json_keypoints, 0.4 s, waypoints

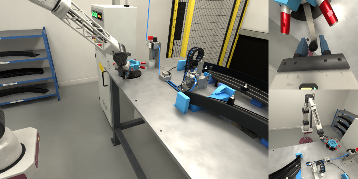R 794 200 74, 29 33 -90, 75 -66 0, 37. Camera 406 -815 545, 37 79 -49, 91 -41 2
{"arm": {"points": [759.6, 160.5, 181.8, 772.5, 219.0, 74.0, 815.7, 181.5, 74.0]}}

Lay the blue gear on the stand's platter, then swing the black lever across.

{"arm": {"points": [759.7, 159.8, 185.8, 771.0, 219.9, 78.0, 817.7, 179.3, 78.0]}}
